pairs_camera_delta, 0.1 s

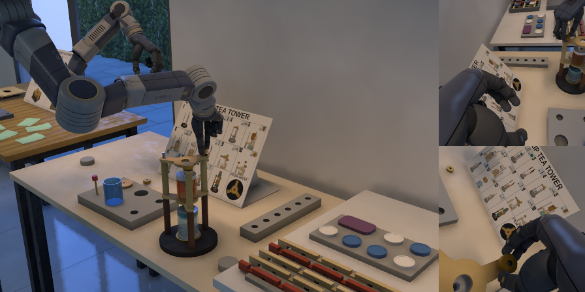R -45 4 1443, 2 94 35, 13 -35 93, 20, tips 15 29 124, 24 64 125, 6 65 125, -10 42 57, -21 41 52. L -240 -232 1723, -10 99 -7, -96 -8 26, 32, tips 15 -24 124, 24 -70 125, 6 -70 125, -10 -40 66, -21 -39 60. Base. Camera 772, -2 -94 -35

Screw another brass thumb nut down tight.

R: position x=+2 y=+1 z=-1 rotation rx=+0.4 ry=+21.5 rz=+8.0 grip=-15 thumb thumb_x=+2 thumb_y=+13 thumb_z=-4 index index_x=-2 index_y=-8 index_z=-2 middle middle_x=+0 middle_y=-8 middle_z=-3 ring ring_x=-1 ring_y=+1 ring_z=-1 little little_x=+0 little_y=+1 little_z=-1 | L: position x=+0 y=+0 z=+0 grip=+1 index index_x=+0 index_y=-1 index_z=+0 middle middle_x=+0 middle_y=+1 middle_z=+0 ring ring_x=+0 ring_y=+0 ring_z=-1 little little_x=+0 little_y=+0 little_z=+0 | base forward=+0 left=+0 turn_left=+0.0
